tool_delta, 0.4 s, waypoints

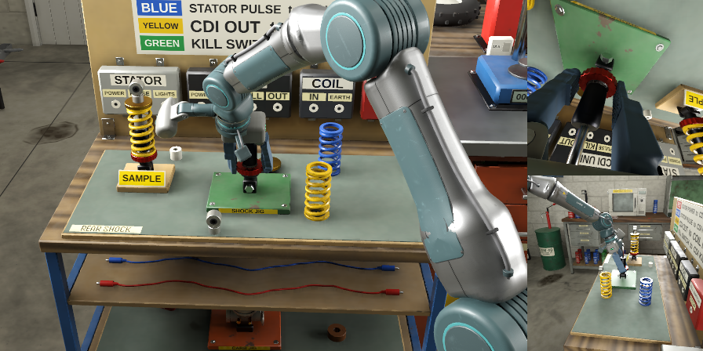R -55 688 1177, 1 91 41, -100 0 3, 53. Base. Camera 777, 0 52 85, 100 0 0

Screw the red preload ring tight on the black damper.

R490496506517499540513 B500500500
